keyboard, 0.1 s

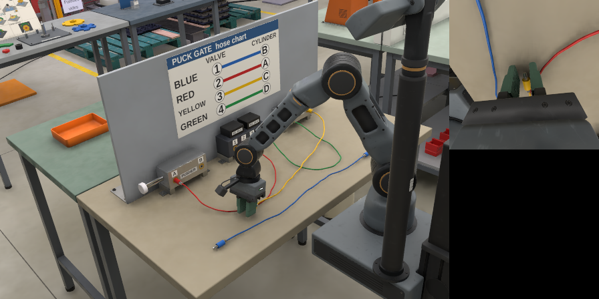R -11 890 1172, -11 99 -13, -76 0 65, 21. Base. Camera 911, -4 50 87, 100 9 0

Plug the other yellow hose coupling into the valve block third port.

> a1 f1 z25
